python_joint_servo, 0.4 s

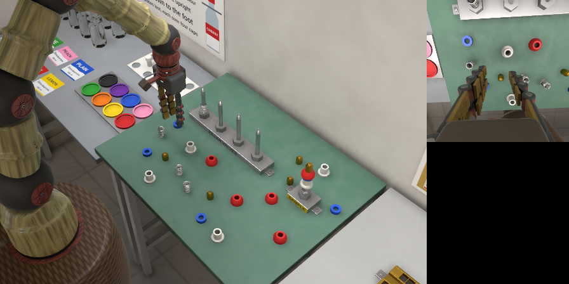R joints -15 9 29 102 0 38 15, 524 129 150, 1 0 -100, -1 -100 0, 42. Torso joints 273. Base. Camera -88 -809 1203, 43 53 -73, 76 -65 -3
arm.servo_j([-0.255, 0.163, 0.514, 1.780, -0.003, 0.670, 0.269])
arm.gripper.move(0.042)
torso.move(0.273)
base.move(0.000, 0.000, 0.000)

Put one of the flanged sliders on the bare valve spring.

arm.servo_j([-0.246, 0.037, 0.612, 1.986, -0.004, 0.501, 0.261])
